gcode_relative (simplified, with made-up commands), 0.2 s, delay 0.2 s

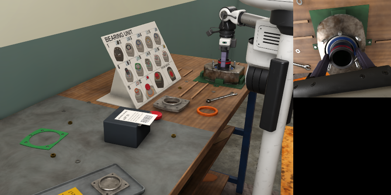R 681 -367 937, 0 -1 -100, 51 -86 1, 69. Base. Camera -245 845 1360, 72 -58 -38, -63 -78 0

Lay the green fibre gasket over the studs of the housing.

G91 G1 X-0.7 Y0.7 Z9.3
